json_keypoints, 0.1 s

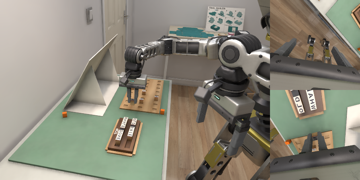R 452 -285 88, -1 0 -100, 87 -50 0, 17. L 381 135 237, 0 0 -100, 0 -100 0, 110. Base. Camera 703 431 570, -30 -82 -49, -95 32 3
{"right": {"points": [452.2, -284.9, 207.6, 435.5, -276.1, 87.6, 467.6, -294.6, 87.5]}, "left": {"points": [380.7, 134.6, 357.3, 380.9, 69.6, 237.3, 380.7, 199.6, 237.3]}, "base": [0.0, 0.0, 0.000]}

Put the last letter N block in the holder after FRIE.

{"right": {"points": [471.5, -235.2, 207.0, 462.6, -230.6, 87.0, 479.9, -240.6, 87.0]}, "left": {"points": [380.8, 134.9, 357.3, 380.9, 69.8, 237.3, 380.7, 199.8, 237.2]}, "base": [-0.1, 0.0, 0.000]}
